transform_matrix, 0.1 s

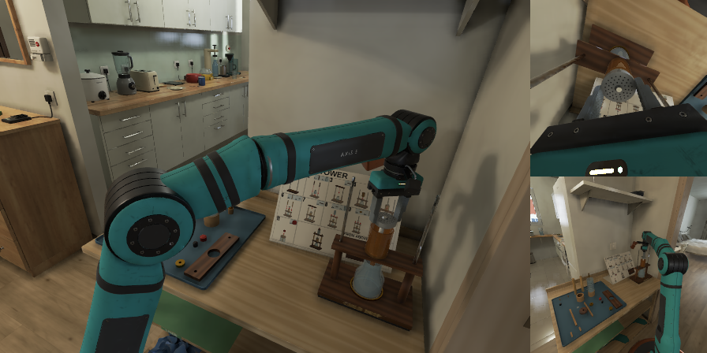R 387 -652 279, 0 0 -100, -17 99 0, 56. Base. Camera -217 -338 676, 90 -1 -44, 1 -100 4
matrix: -0.985 -0.170 -0.001 0.387 -0.170 0.985 0.002 -0.652 0.001 0.002 -1.000 0.279; gripper: 0.056
base: 0.000 0.000 0.000

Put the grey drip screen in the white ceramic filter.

matrix: -0.985 -0.170 -0.001 0.387 -0.170 0.985 0.001 -0.652 0.001 0.001 -1.000 0.272; gripper: 0.047
